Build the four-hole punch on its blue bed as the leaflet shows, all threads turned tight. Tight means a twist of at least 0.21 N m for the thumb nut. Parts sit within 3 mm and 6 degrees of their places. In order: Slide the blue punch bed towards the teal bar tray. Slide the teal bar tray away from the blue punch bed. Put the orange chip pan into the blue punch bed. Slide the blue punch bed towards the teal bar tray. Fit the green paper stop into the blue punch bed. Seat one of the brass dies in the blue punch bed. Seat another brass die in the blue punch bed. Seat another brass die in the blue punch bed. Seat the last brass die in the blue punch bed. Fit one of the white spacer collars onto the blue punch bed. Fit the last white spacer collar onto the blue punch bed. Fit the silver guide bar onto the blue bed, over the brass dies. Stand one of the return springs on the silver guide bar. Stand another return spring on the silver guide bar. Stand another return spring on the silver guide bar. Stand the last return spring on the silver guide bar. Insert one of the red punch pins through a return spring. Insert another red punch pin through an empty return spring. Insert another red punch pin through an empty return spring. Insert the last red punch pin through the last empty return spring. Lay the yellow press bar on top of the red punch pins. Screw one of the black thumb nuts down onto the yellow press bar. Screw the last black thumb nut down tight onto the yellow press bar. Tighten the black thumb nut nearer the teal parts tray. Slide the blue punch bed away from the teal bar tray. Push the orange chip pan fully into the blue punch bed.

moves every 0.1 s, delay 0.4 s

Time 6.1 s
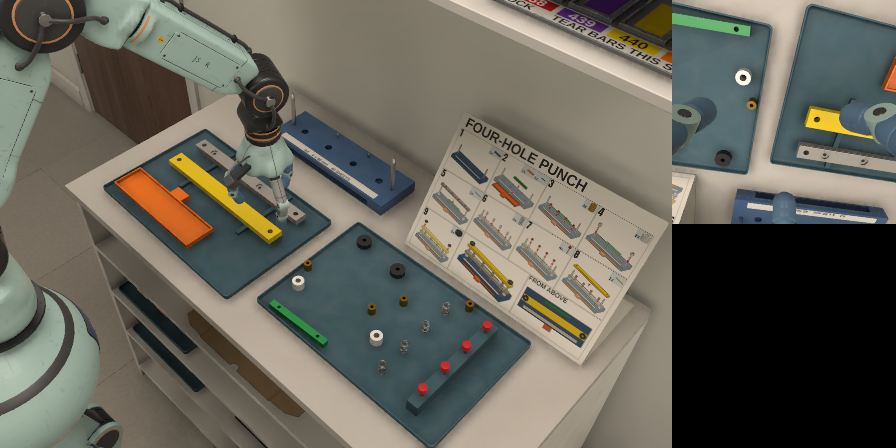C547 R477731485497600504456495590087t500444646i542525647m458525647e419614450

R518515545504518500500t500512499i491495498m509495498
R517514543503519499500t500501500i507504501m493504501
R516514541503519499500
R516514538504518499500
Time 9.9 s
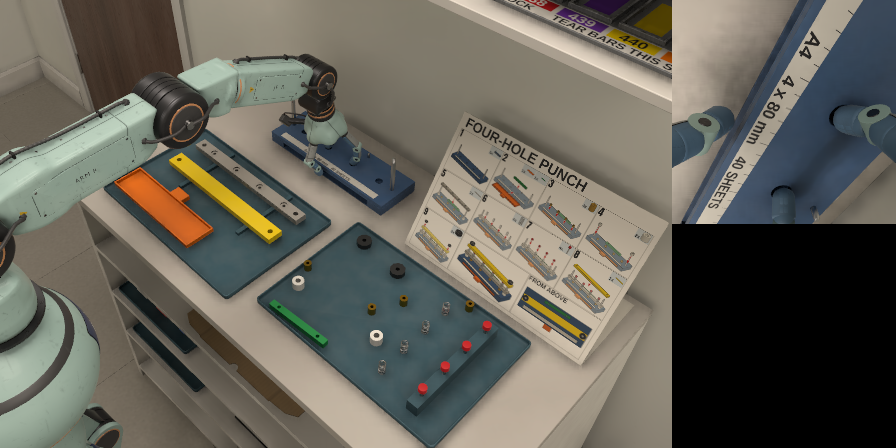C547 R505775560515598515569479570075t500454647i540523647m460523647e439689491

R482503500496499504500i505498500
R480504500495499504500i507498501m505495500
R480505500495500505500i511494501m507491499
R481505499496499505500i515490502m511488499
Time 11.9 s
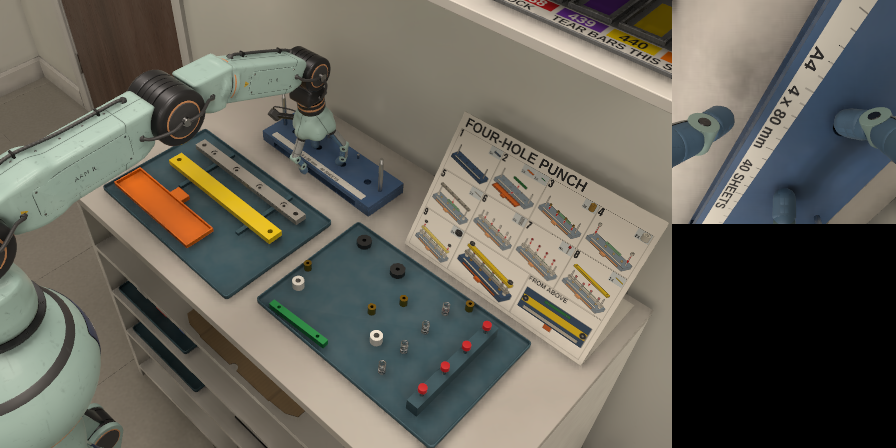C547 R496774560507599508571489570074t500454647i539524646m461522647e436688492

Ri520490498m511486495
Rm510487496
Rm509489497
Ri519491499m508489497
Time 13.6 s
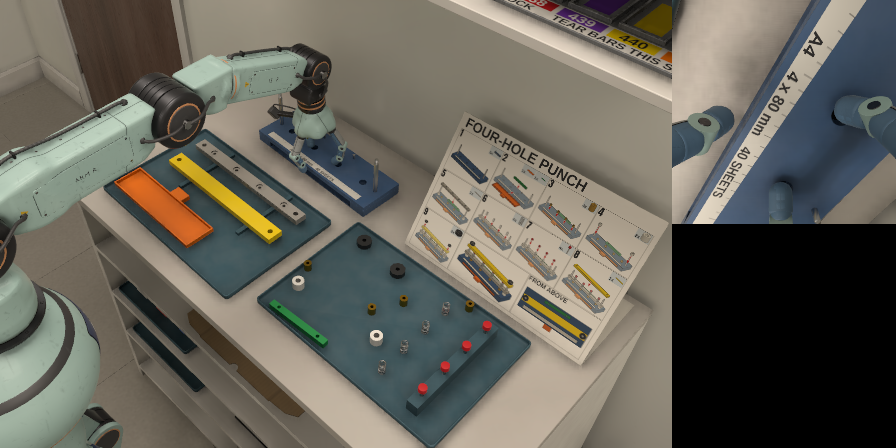C547 R495771560505600506570492571078t500454647i555516647m465516645e436685493

R452500491497500502500t500499500i496502500
R454503492497500502500
R458504493497501503500
R469507494498501503500
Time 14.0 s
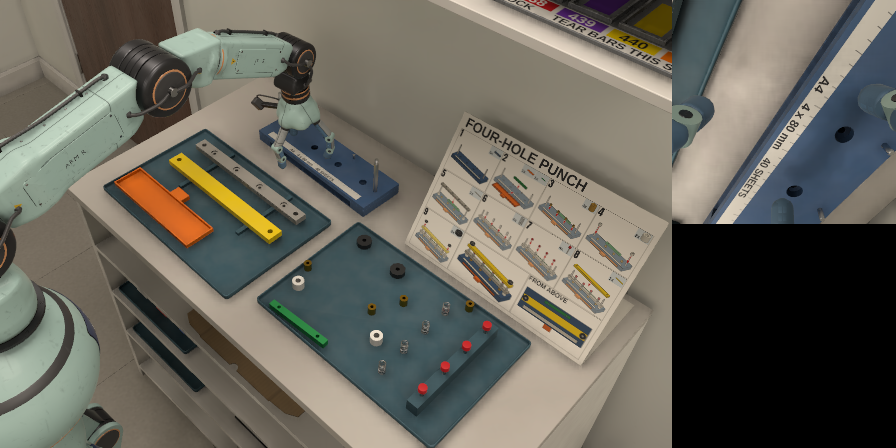C547 R482767558503600504570495571105t500440647i555529646m448529647e430666493

R483513497
R493514499
hold
R500502500
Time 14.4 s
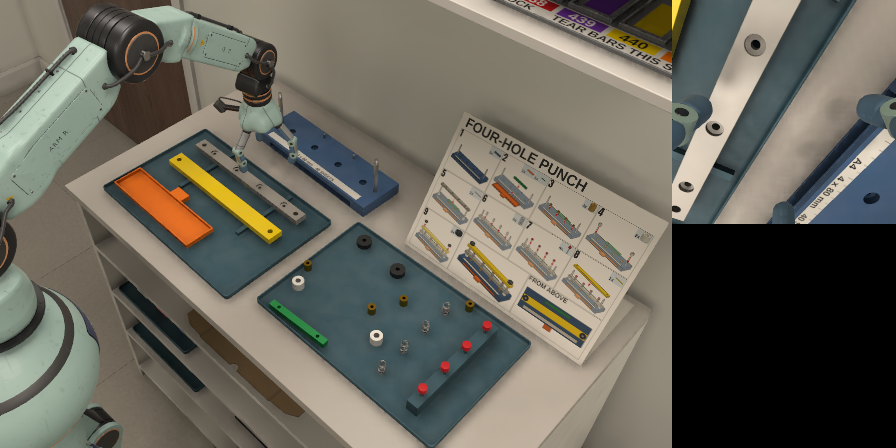C547 R465767554501600500571499571106t500439647i553531646m447530647e424657494

hold
hold
R502510500
R504519499500499500500
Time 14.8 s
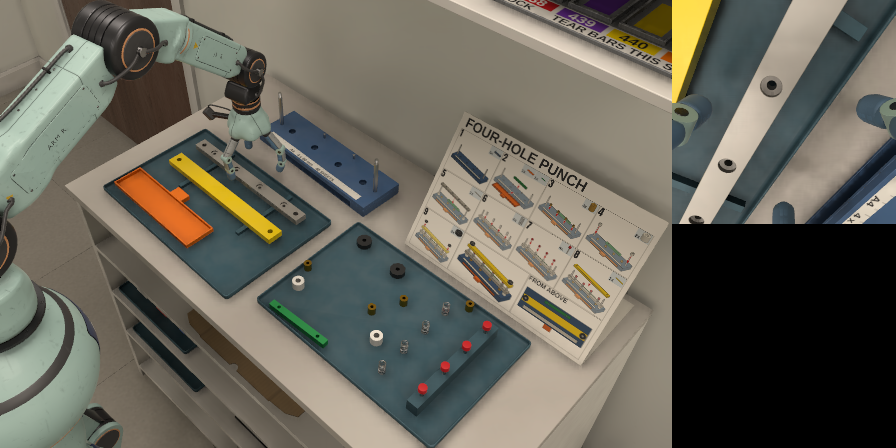C547 R460772553500600499571501571106t500439647i553531646m447530647e422657495

R504520499
R502517499
R498511497
R495503495
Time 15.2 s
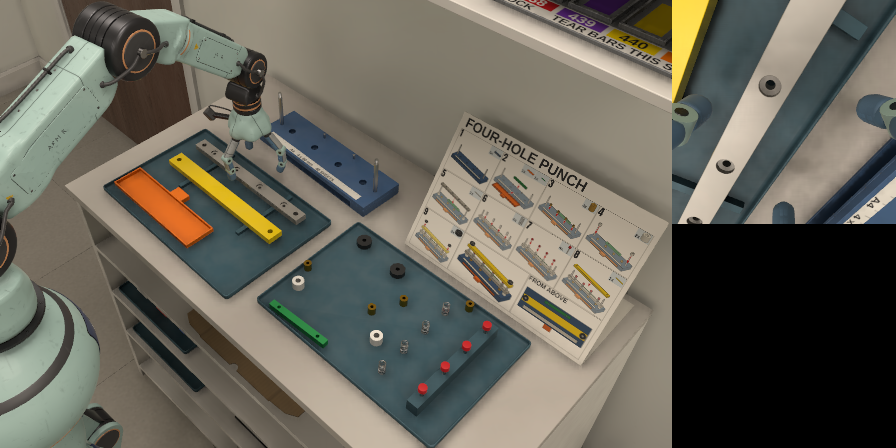C547 R460775553499600499571501571106t500439647i553531646m447530647e424661496

R491501491
R488501488t500498500
R485502485
R483502483t500497500i499494501m501494500
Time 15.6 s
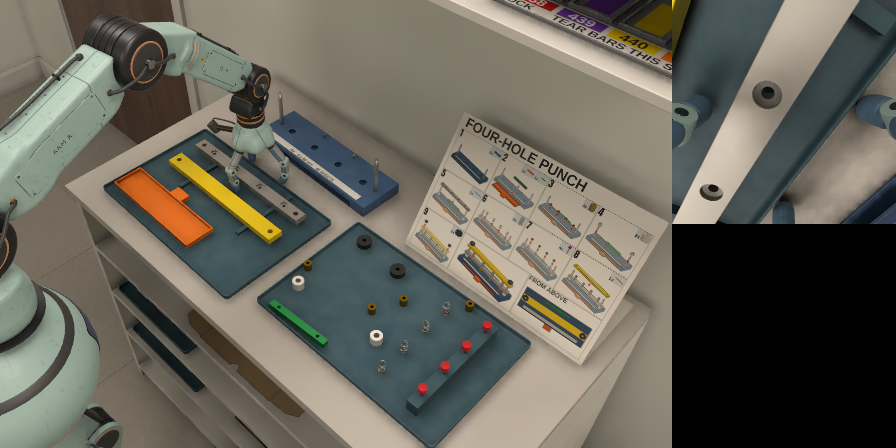C547 R461780553499600499570501571106t500440647i553531646m447530647e424663496

R485502485500500500500i498493501m502494500
R488501488t500499500i500492501m499493501
R492502492t500503500i495491501m504491501
Rt500508500i490488501m509488501
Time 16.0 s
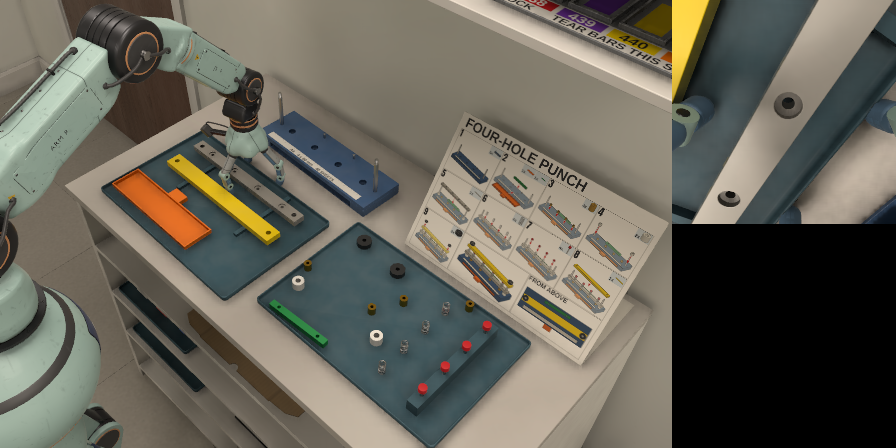C547 R457780548500600500570500571110t500441647i553537646m447537646e423657495

Rt500511500i486485501m514485501
hold
Rt500507500i489487501m511487501
R495502495t500504501i491488501m509488501
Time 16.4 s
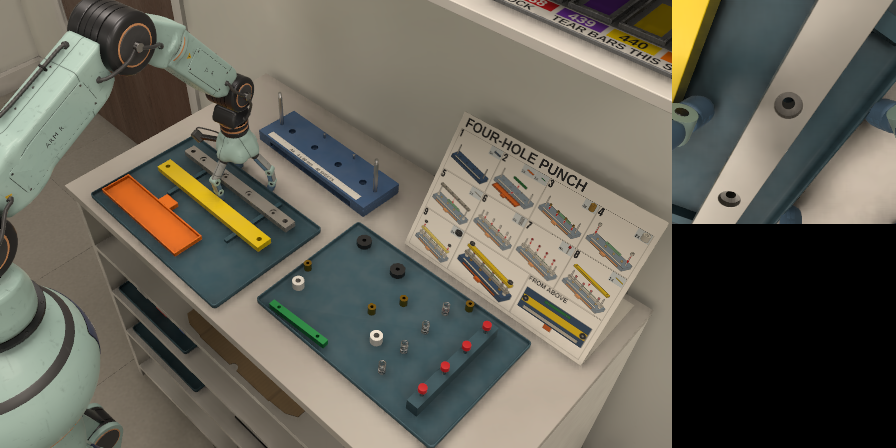C547 R454780545500600500570500571110t500441646i553537646m447537646e422655494

R493502493t500502501i492489501m507489501
R492502492t500501500i494490501m505490501
R493502492t500499500i496491501m503491501
R493502493t500497500i498492501m502492501
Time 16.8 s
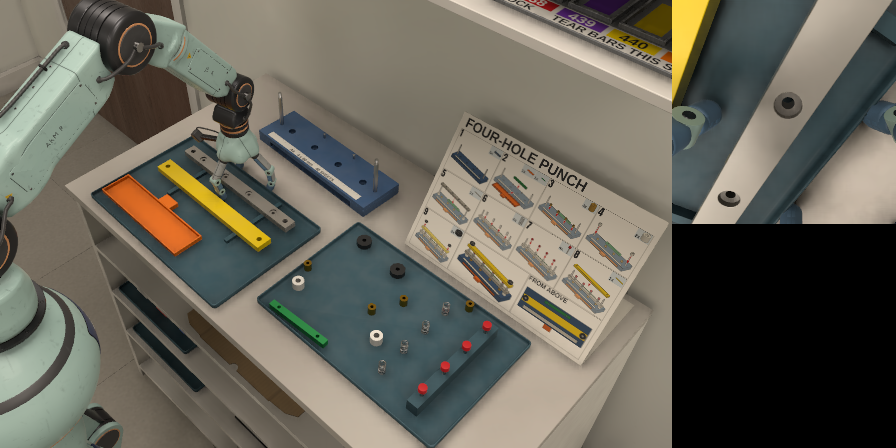C547 R454780545500600500570500571104t500446646i552536647m449537646e422655494

R493502493m501492500
R494502494
Ri496491501m503491501
Rt500498500
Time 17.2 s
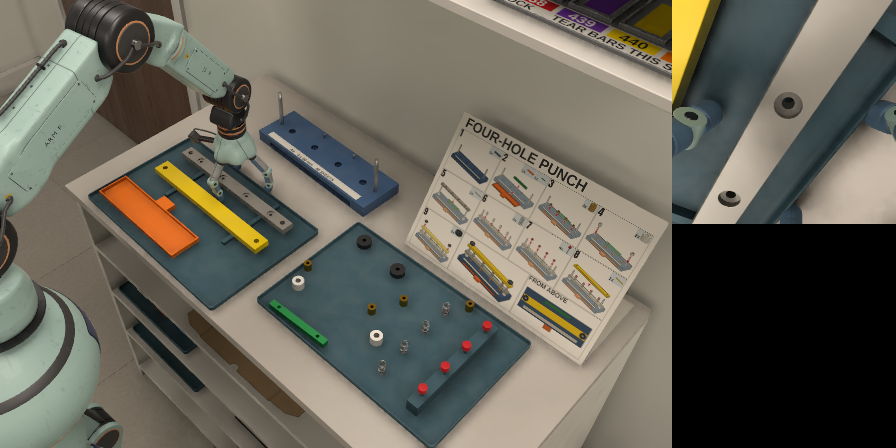C547 R452780543500600500570501571105t500446647i552537647m448537647e421653494

hold
Ri495490501m504491501
R499501499t500500501i494490501m505490501
R502498502m506490501
R501488501t500501500
R499478499500499500500t500503499i491491500m508491500
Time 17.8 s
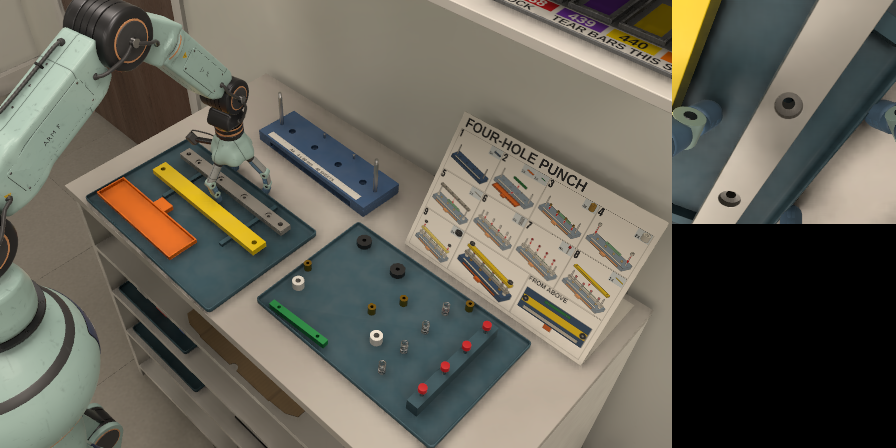C547 R451780543500600500570500571106t500446647i553537647m448537647e421652493

R495478497500496500500t500513498i481486498m518486498
R494487498500494500500t500524496i470482493m529482493
Rt500498501i498498500m502498500
Rt500501501i501500501m500500501
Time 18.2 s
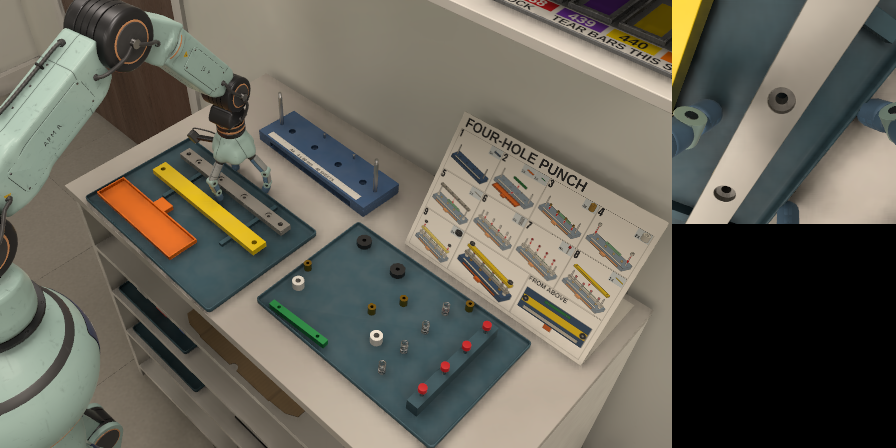C547 R452777543500600500570501571096t500446647i548530648m452530647e420650492

R500500500t500503501i499499501m502499501
R493498498500498500500t500505500i499499501m501500501
R484496495500496500500i498499500m502499500
R484496494499491501500t500501500i502501500m498501500
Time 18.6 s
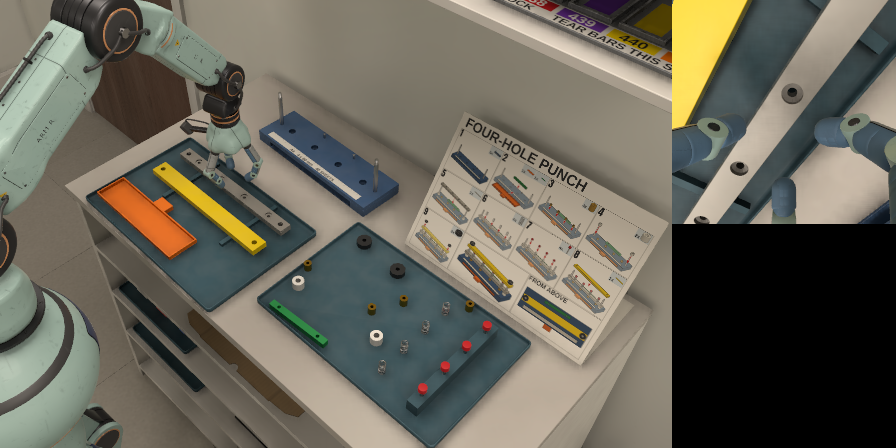C547 R450772543500600500566500575052t500462645i527516644m472516644e419647491

R489497496498485501500t500501500i502501500m498501500
R492499497497482501500
R492499498497481502500
R492499498498481502500
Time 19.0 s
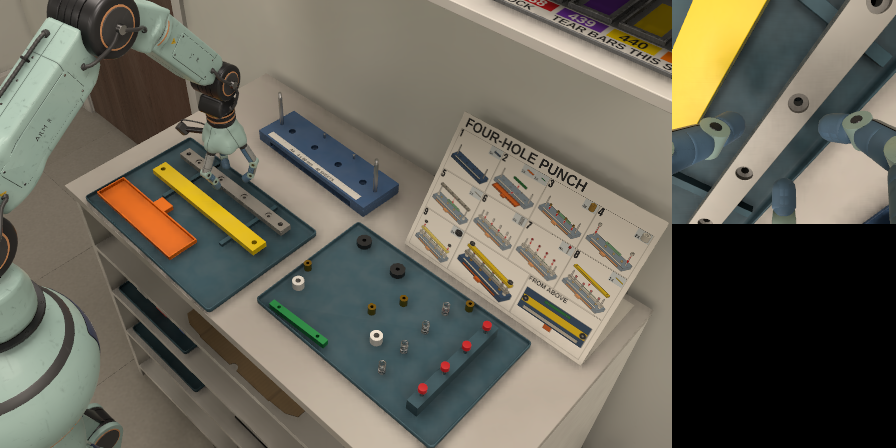C547 R446771541500600500562501578056t500462647i530517646m470518646e417644491

R492498498498482501500
R492498497497482500500
R492499497497481500500
R492499498497481501500
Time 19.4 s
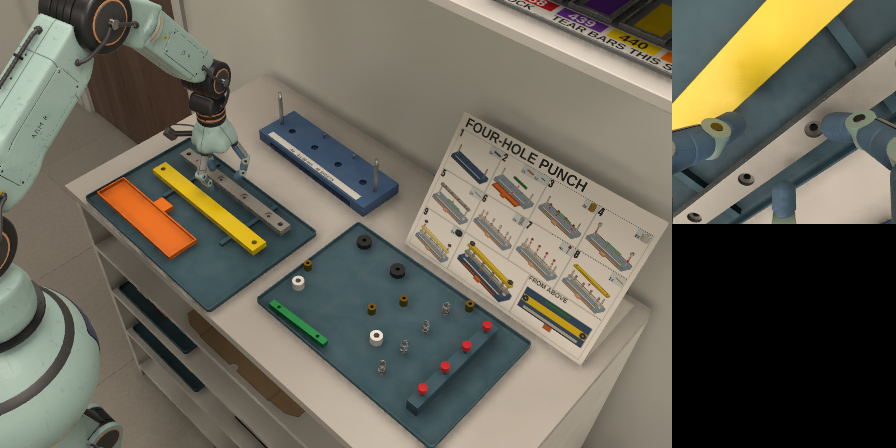C547 R442770540498600496538505592058t500463646i532518646m468519646e415643491

R492499498497481501500
R492499497497482500500
R492499497497482499500
R492499498498481499500
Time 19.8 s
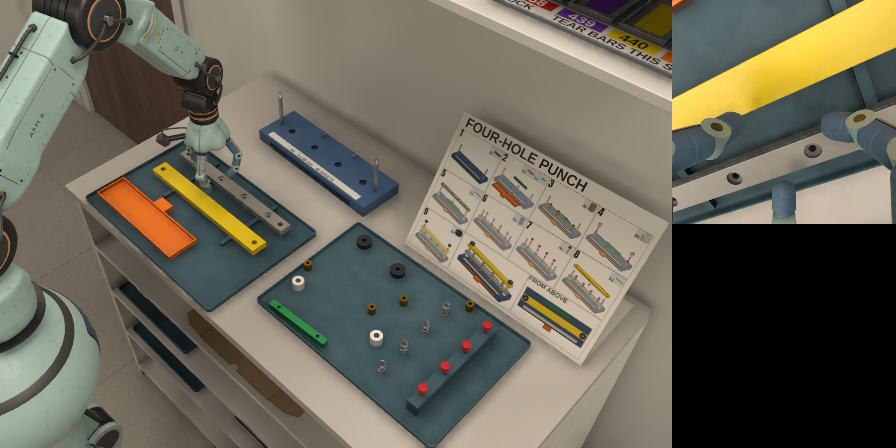C547 R439769538499600492510508599058t500463646i532518646m468519646e412642492

R492499498498481500500
R492498497497481500500
R492498498497482499500
R492499498497482498500
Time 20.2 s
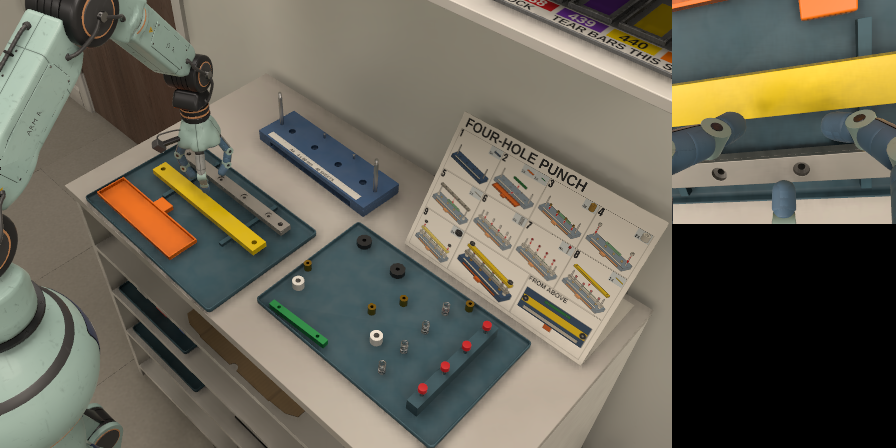C547 R436769537502599488486512598058t500463646i532518646m468519646e410641492

R492500497498482499500
R492499498498481499500
R493499498498481498500
R493499498498481498500
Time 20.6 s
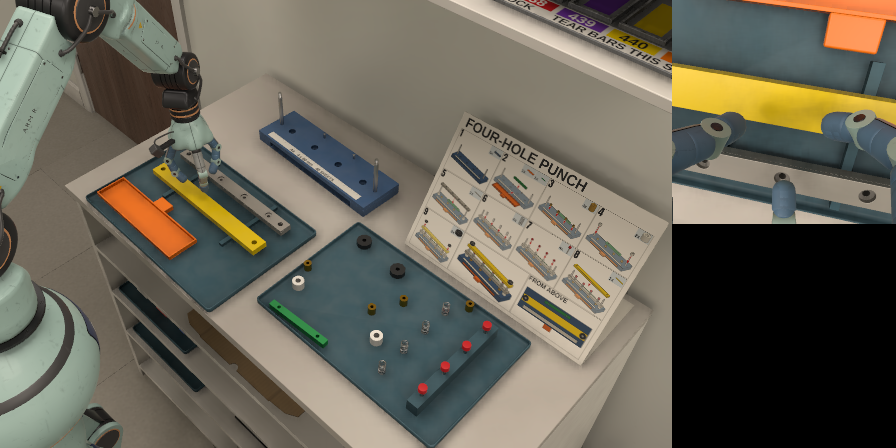C547 R432768536508599486455516588058t500463646i532518646m468519646e406639493

R493499498498482498500
R493500498498482498500
R493500497498481498500
R493500498499481498500
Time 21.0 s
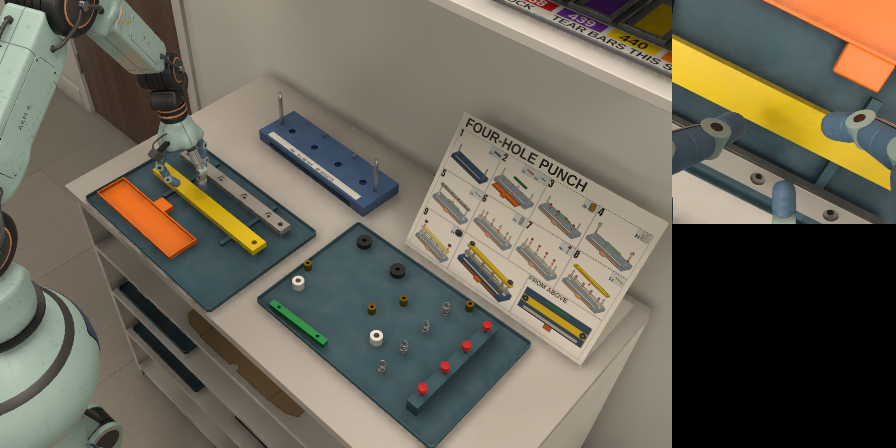C547 R429768535513598486435519573058t500463646i532518646m468519646e403638493

R493499498499482498500
R494499498499482497500
R494500498499481497500
R494500497499481498500
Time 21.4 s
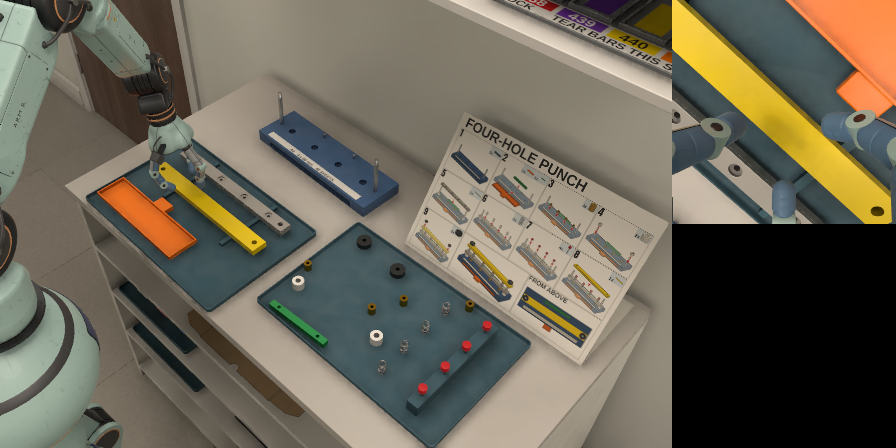C547 R426767534520597488417523551058t500463646i532518646m468519646e400636493

R494499497499481498500
R494499498500482497500
R494500498500482497500
R494500498500481497500
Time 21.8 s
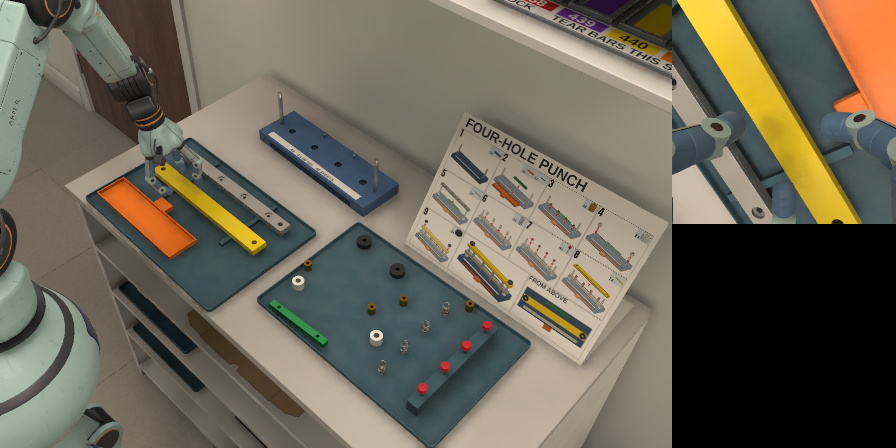C547 R424767533526596493407527525058t500463646i532518646m468519646e397633492

R495500498500481498500
R495499498500482498500
R495499498501482497500
R495500498501481497500
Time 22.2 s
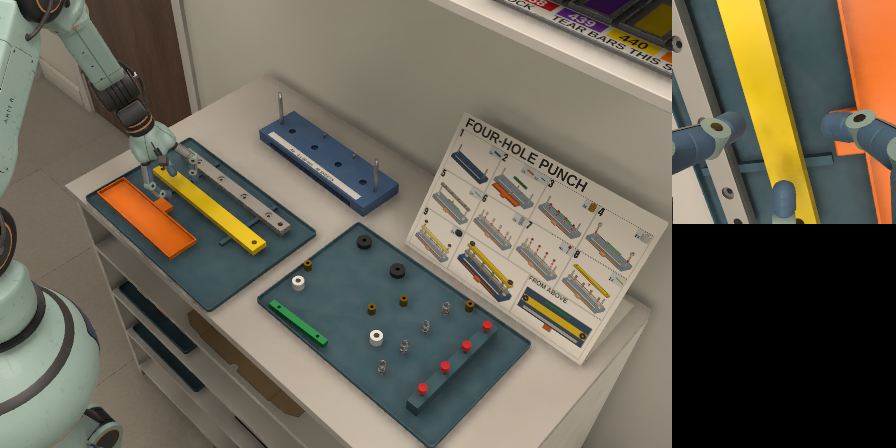C547 R421767532532595502405532494058t500463646i532518646m468519646e394630490

R495500498501482498500
R496499498501482498500
R496500498501481498500
R496500498502481498500
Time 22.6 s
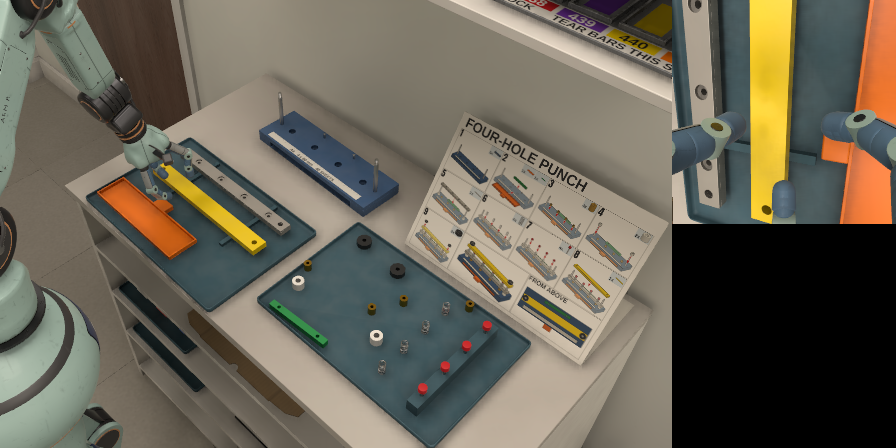C547 R419767531533594512412535468058t500463646i532518646m468519646e393628489

R496501498502481498500
R496506499501487499500
R496514499
R497513500
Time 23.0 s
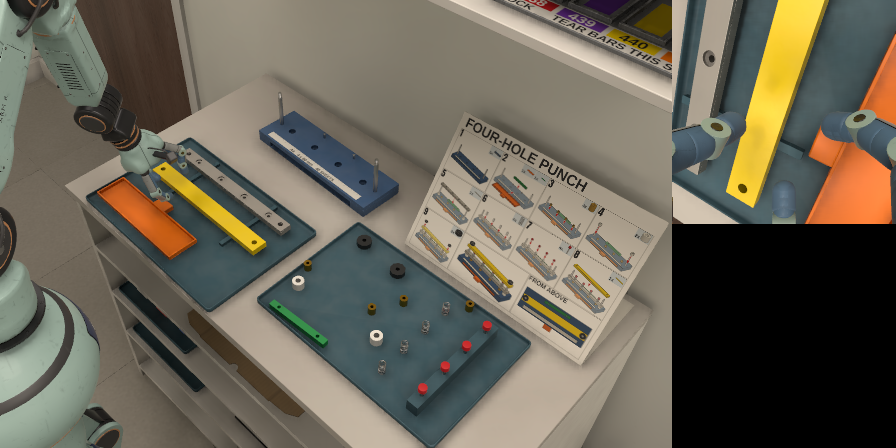C547 R417767531531592523426538445058t500463646i532518646m468519646e393627487

hold
hold
R500507497
R500515496499500500500
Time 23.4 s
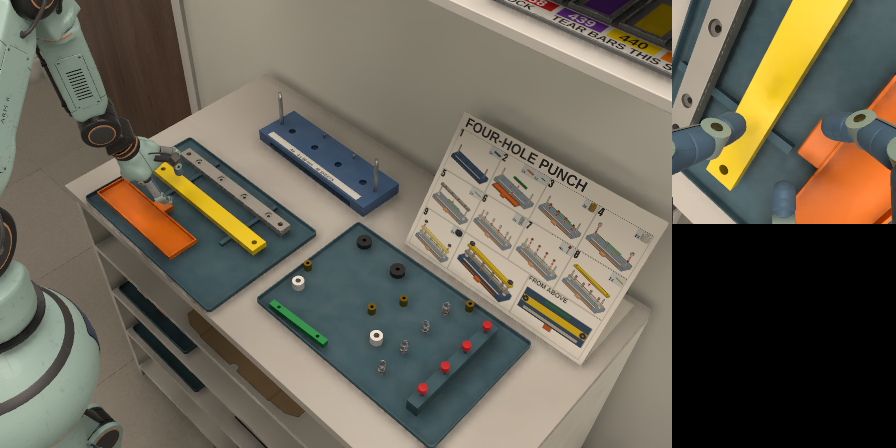C547 R415770530528592528435540435058t500463646i532518646m468519646e394629488

R500517498
R500514498t500503500i498499500m503498500
R498507497501500500500t500505499i494496499m506496499
R495503495t500512497i485492496m515493496
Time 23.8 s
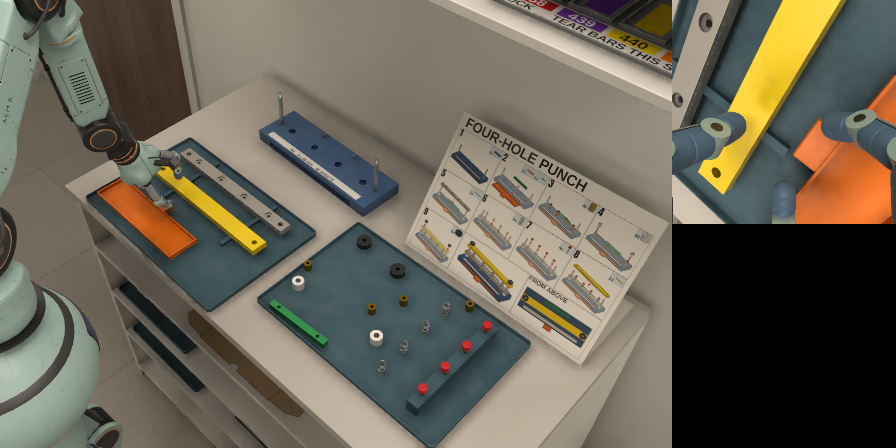C547 R415772530528592529436540435058t500463646i532518646m468519646e395631490

R494502495499499501500t500517495i478490492m521490492
R496501495496500503500t500497502i503505502m497505502
R499500497494500506500t500491503i506508502m495508502
R500501498492500507500i506509503m494509503
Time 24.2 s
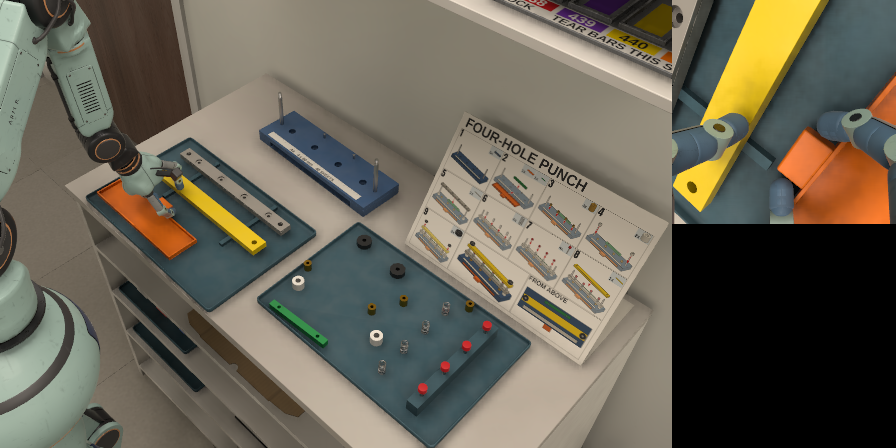C547 R414778528528592528435540435048t500467646i529514646m471514646e395635494

R500502498493500506500i503505501m496507502
R499502498494500506500i501502500m497507501
R498502498494500505500m498507501
R499501500496500503500
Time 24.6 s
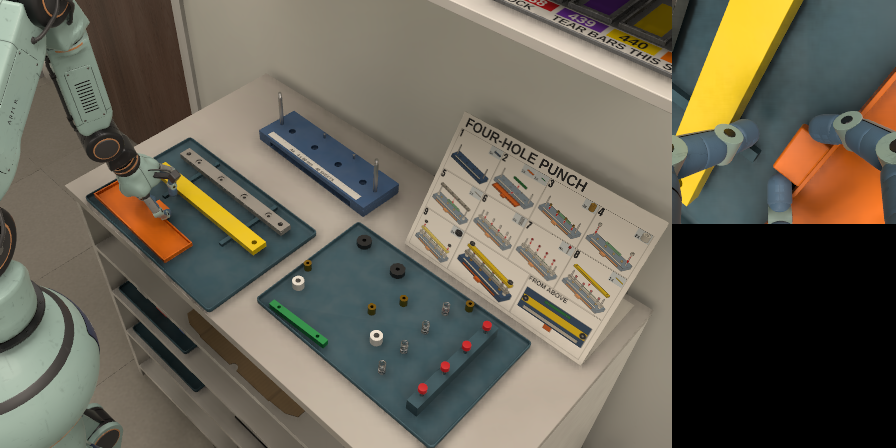C547 R413778527524594524434533433046t500470646i528515646m472514646e396634493

R501501502i500499500
Ri499499500m499504500
R501501501
R501501501500500500500
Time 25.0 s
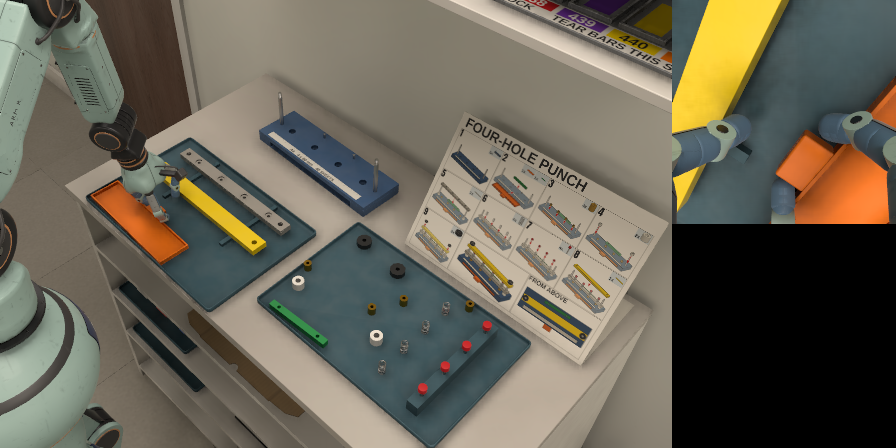C547 R412778526515598514431520431053t500466647i530518647m470517647e398634492

Rt500512500i490494500m509493500
Ri489494500
Rt500512500i489493500m510492500
Rt500500499i495498498m503497498
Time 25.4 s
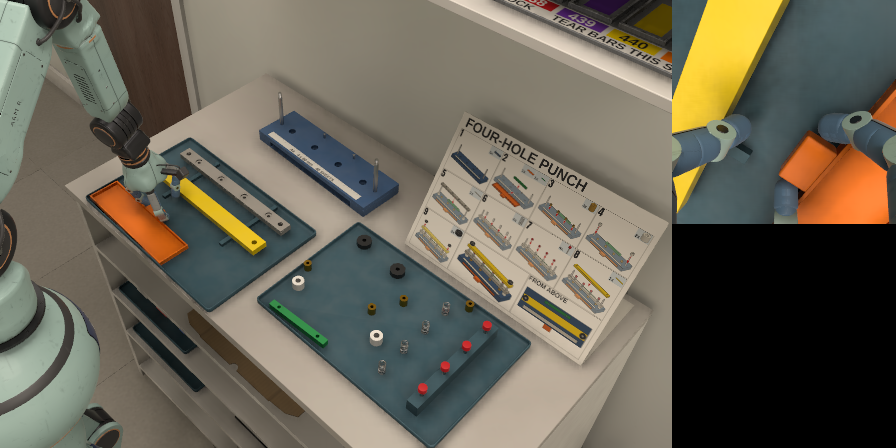C547 R413778527514598514431519430053t500466647i530517647m470520647e399634492

Rt500505496i486494493m513492494
Rt500512492i476489486m524487488
Rt500518490i471486482m530485483
Rt500512494i472489484m529488485
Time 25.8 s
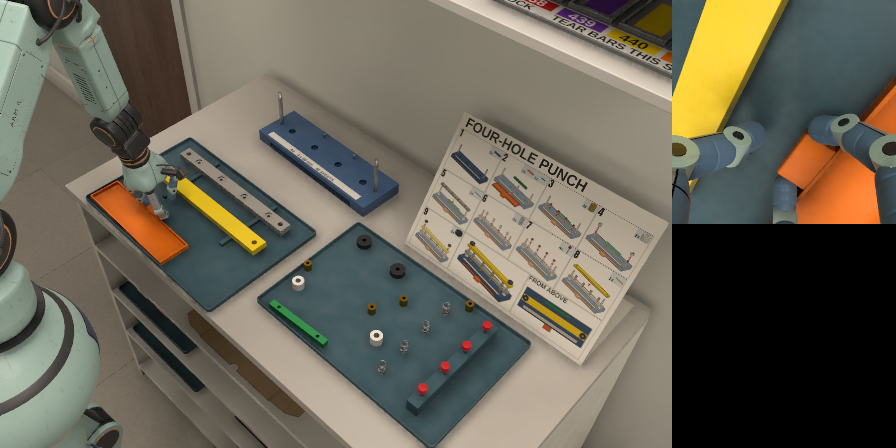C547 R412778526513598514431519430038t500478647i525513648m473516648e399634492

Rt500504498
Rt500501500
Rm528492487
hold
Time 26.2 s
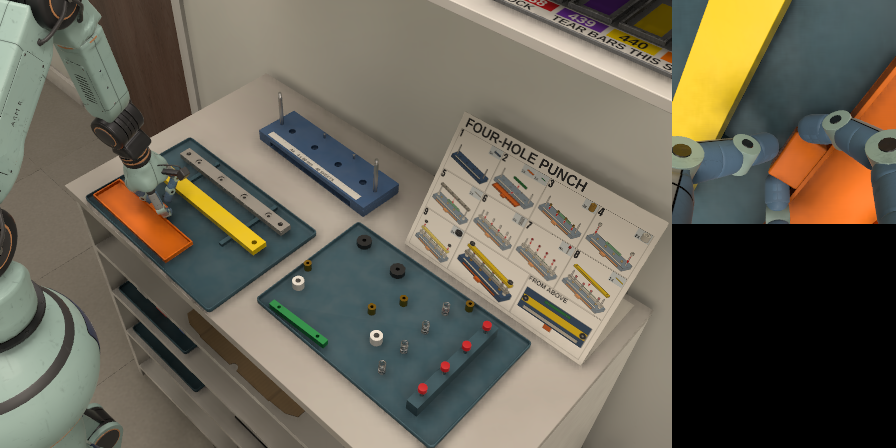C547 R413779527514598514431519430025t500490639i523504645m473508645e399634492

Rt500502499i472495486
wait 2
R500488499
R500476499
R504476500500502500500
R509481501499504501500
R510490502499510501500
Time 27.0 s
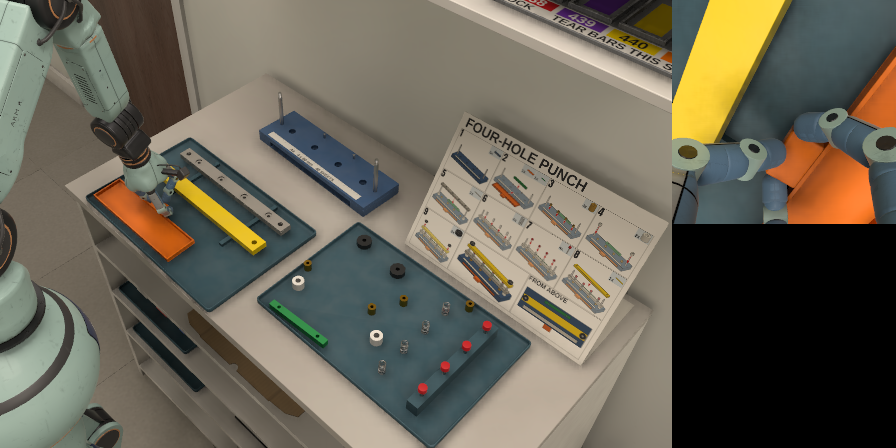C547 R413778527514598514431519430023t500493638i523503644m474507644e398633491

R509496502500516500500
R508499502500518500500
R508499502500519500500
R509500502500519500500
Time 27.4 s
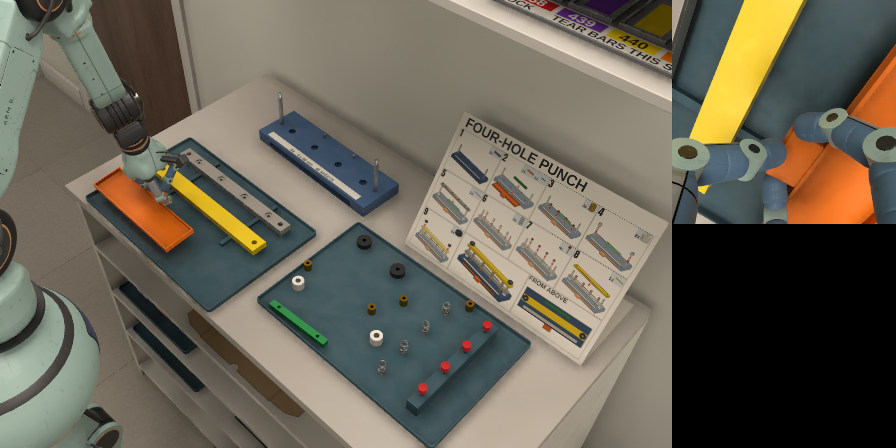C547 R416768527514598513427519434023t500493638i523503644m474507645e398627486

R510500502500519500500
R511500502499519500500
R511499502500518500500
R511499502500518500500
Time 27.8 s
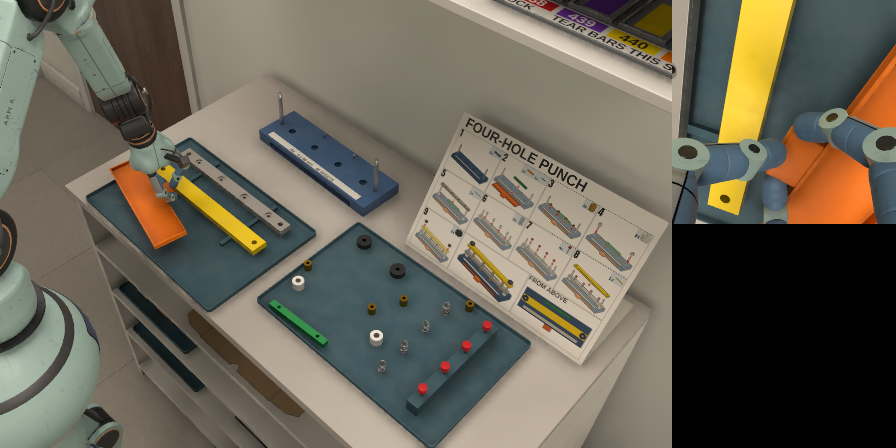C547 R419768528517598508412519457023t500493638i523503644m474507645e399628486

R512499502500518500500
R512499503500518501500
R512499503500519501500
R513499503500519500500
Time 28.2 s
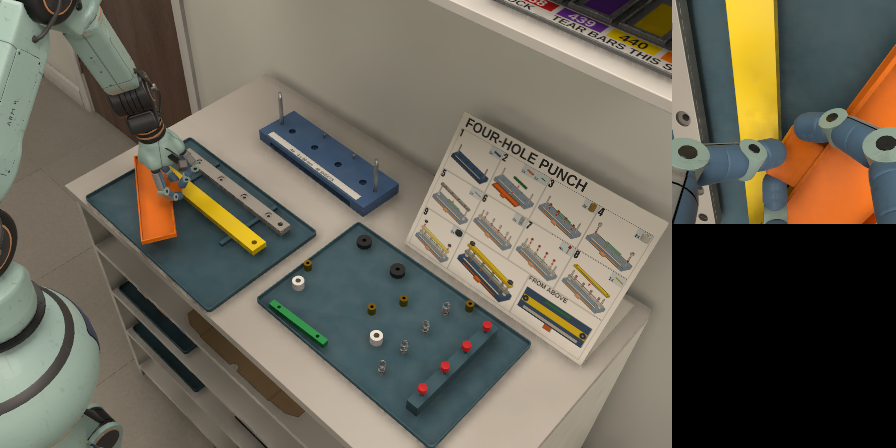C547 R424768529519598503403519484023t500493638i523503644m474507645e401630487

R513499502500519500500m528491487
R512499502500518500500
R513499502500518500500
R514499503501519500500
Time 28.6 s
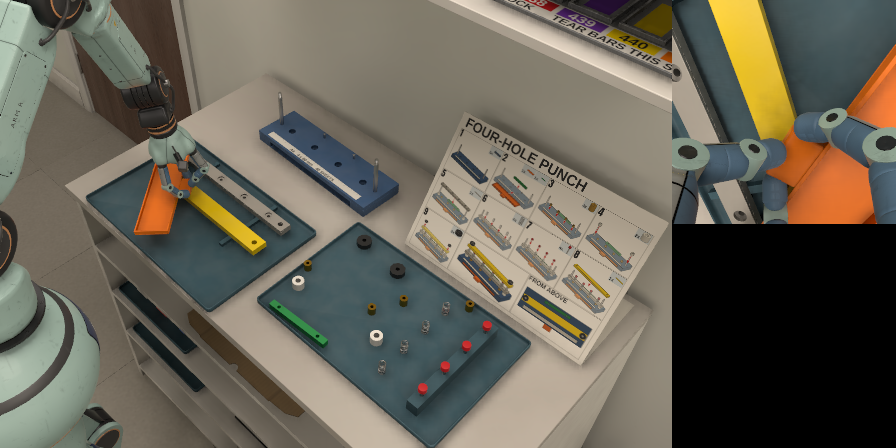C547 R429768530518598498402518508023t500493638i523503644m474507645e403632488

R513499503501519500500
R513499502500518500500
R513500502500518500500m528491486
R513500503500519500500
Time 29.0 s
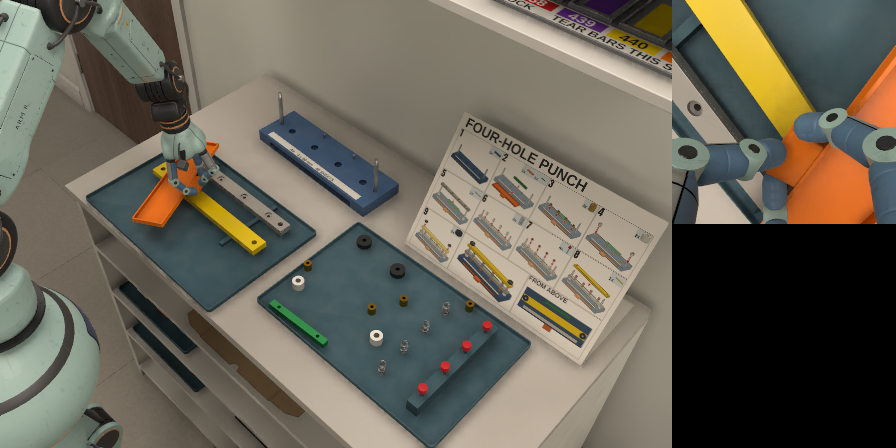C547 R435767531516598493410518539023t500493638i523503644m474507645e407635489

R513500503500519500500
R514499502501518500500
R514499502501518500500
R513500502500519500500
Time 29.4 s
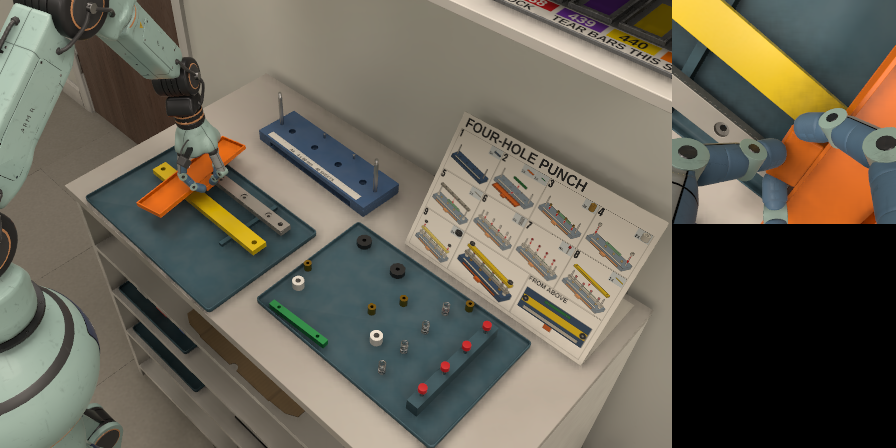C547 R441767532513598489425518563023t500493638i523503644m474507645e410638490

R513501502500519500500
R514500503501518500500
R513500503501518500500
R513500502500519500500
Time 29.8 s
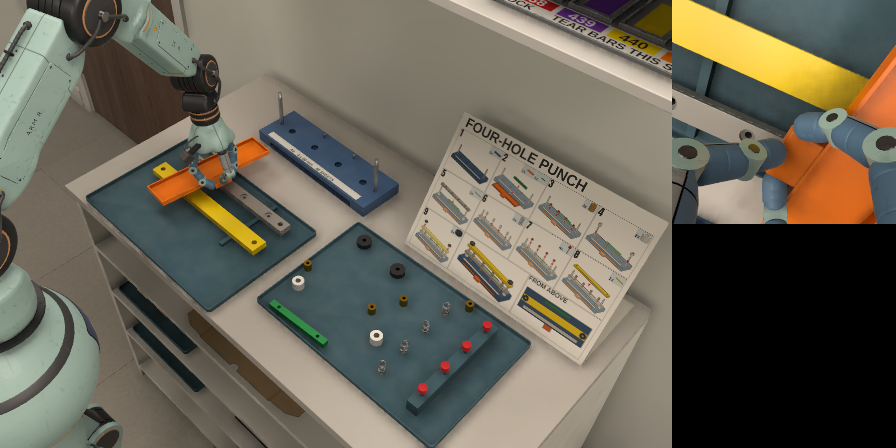C547 R447767533509599486446517582023t500493638i523503644m474507645e414641490

R513501502500519500500
R513501502501518500500
R513500502501519500500
R512500502501518500500
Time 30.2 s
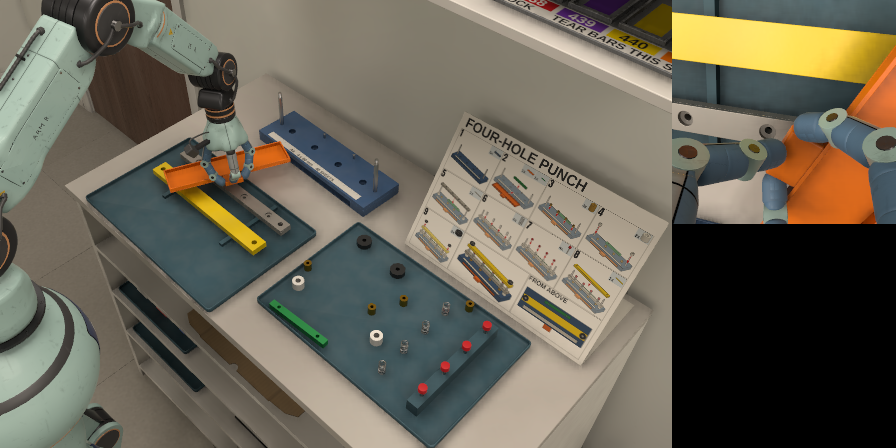C547 R453767534505599484472517594023t500493638i523503644m474507645e418645491

R512500502501518500500
R513500502500519500500
R512501502500518500500
R511500502501518500500
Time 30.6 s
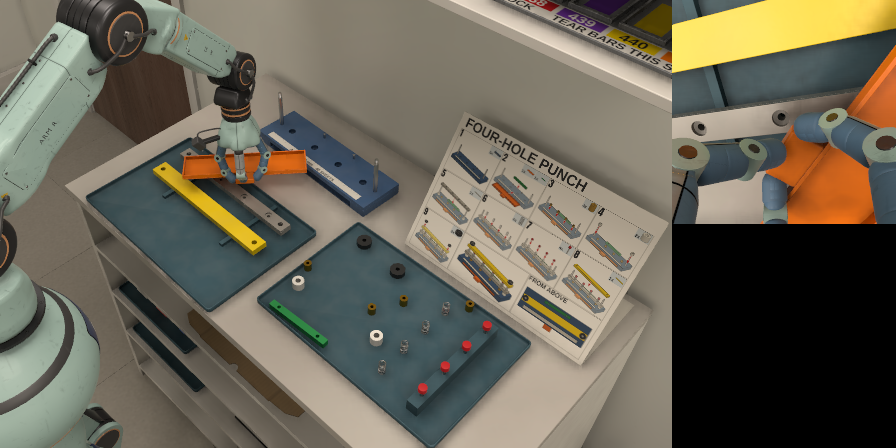C547 R457767535500599483496517599023t500493638i523503644m474507645e421648491

R511500502501519500500t500501500
R511500501500519499500
R510500501500519499500
R509500501501518500500
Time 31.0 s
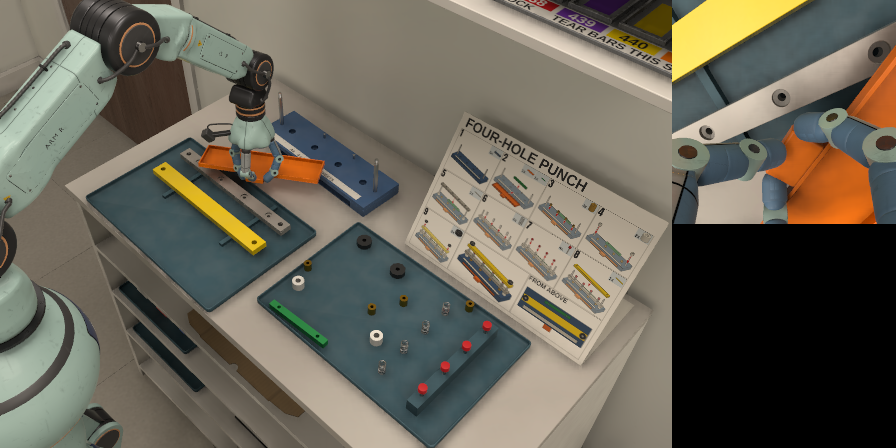C547 R463767536496599484524516596023t500493638i523503644m474507645e425652490

R509501502501518500500
R510501502501517500500
R511503501500515500500
R508510501500509500500
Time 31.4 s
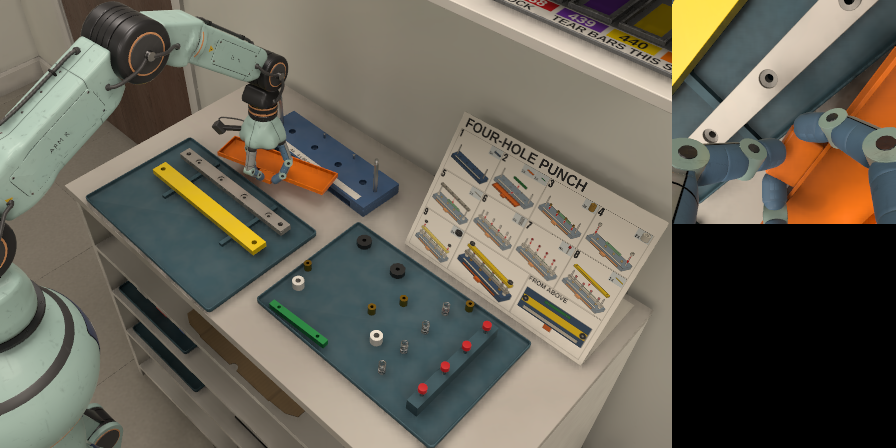C547 R467767537492599486551516585023t500493638i523503644m473507645e428655490

R506515501
R503511501
hold
R500500500
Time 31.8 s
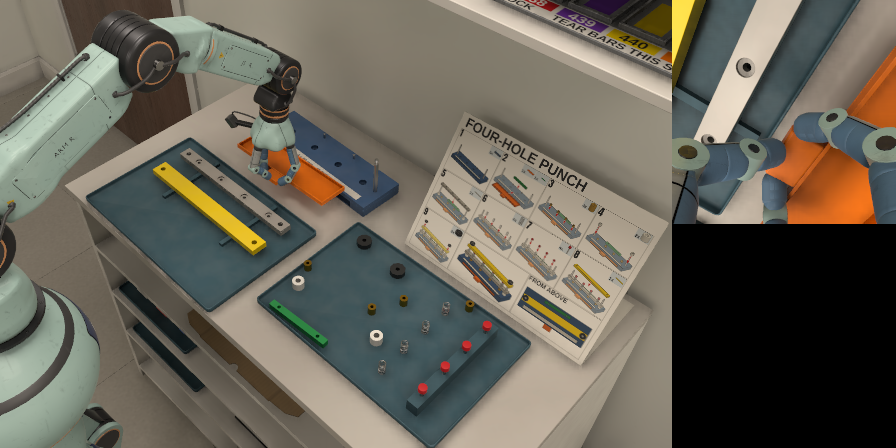C547 R471768538488599489571516569023t500493638i523503644m473507645e432659489

hold
hold
R500502500500500499500
R500504501
